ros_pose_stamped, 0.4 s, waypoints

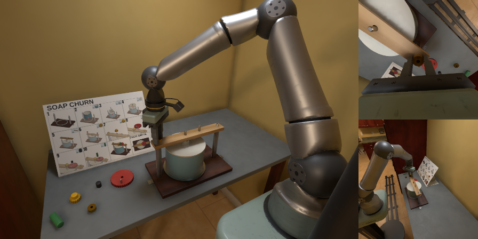R 451 228 1000, -1 -1 -100, -67 74 -1, 26. Camera -114 441 1401, 78 -41 -47, -46 -89 1
pose: {position: {x: 0.4508, y: 0.2276, z: 0.9998}, orientation: {x: 0.361, y: -0.933, z: 0.005, w: 0.006}}
gripper: {position: 0.0264}

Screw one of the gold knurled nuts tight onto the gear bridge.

pose: {position: {x: 0.4505, y: 0.2266, z: 0.9988}, orientation: {x: -0.042, y: -0.999, z: 0.009, w: 0.002}}
gripper: {position: 0.0002}
